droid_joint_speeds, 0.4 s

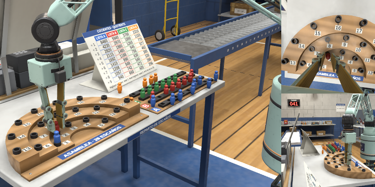R joints -50 54 77 0 49 50, 639 712 904, 0 0 -100, 0 -100 0, 28. Torso joints 150. Base. Camera -308 1374 1487, 59 -71 -39, -76 -64 0

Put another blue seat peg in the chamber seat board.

[0.00, -0.02, 0.00, 0.00, 0.02, 0.00, 0.81, 0.000, 0.000, 0.000, 0.000]
